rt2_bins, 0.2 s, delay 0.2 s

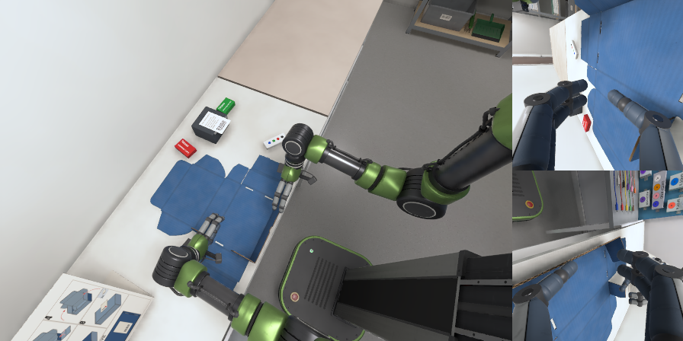R 376 -105 125, -6 81 -58, 6 58 81, 53, tips 0 -36 146, 12 34 147, -12 34 147. L 545 39 109, -1 -87 -49, 1 49 -87, 27, tips 0 22 145, 12 -22 147, -12 -21 147. Base. Camera 323 132 903, 21 -37 -91, -90 -43 -4

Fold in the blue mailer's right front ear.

0 136 114 107 128 123 124 149 128 128 128 128 128 128 128 128 128 120 115 109 132 127 128 201 128 128 128 128 128 128 128 128 128 128 128 128
